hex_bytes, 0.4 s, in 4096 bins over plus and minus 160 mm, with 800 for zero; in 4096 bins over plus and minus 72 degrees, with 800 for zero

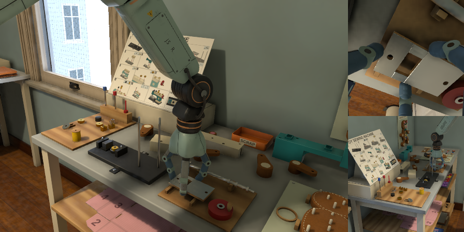R 48 414 589, 0 100 0, 81 0 -59, 62, tips 0 -38 146, 35 19 147, -35 19 146. Base. Camera 435, 2 37 93, 100 -5 0

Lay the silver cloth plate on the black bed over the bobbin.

8007FF747800800800A9F800800800800800800800800800800800800
